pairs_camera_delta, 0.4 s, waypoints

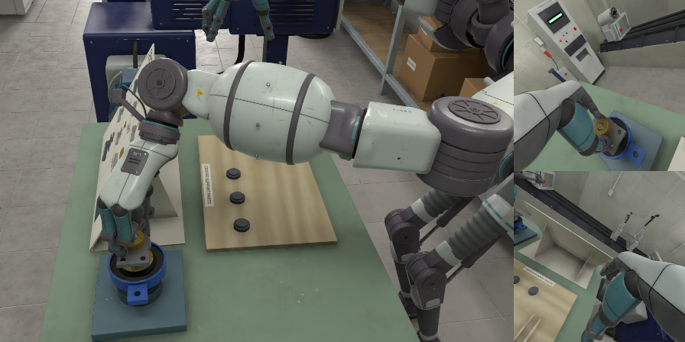R -40 -331 1175, -5 79 61, -99 5 -15, 119, tips 21 -14 152, 30 130 154, 6 130 155. L -207 106 816, -5 80 59, 35 -54 76, 27, tips 21 -25 153, 22 -91 155, 9 -54 93. Base. Camera 1658, 5 -79 -61

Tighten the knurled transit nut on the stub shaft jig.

R: position x=+0 y=+0 z=+0 thumb thumb_x=+0 thumb_y=+0 thumb_z=+0 index index_x=+0 index_y=+0 index_z=+0 | L: position x=+0 y=+0 z=+0 rotation rx=-0.2 ry=-0.1 rz=-0.1 grip=-4 thumb thumb_x=+0 thumb_y=-3 thumb_z=+0 index index_x=+0 index_y=+4 index_z=+0 middle middle_x=+0 middle_y=+0 middle_z=+0 | base forward=+0 left=+0 turn_left=+0.0
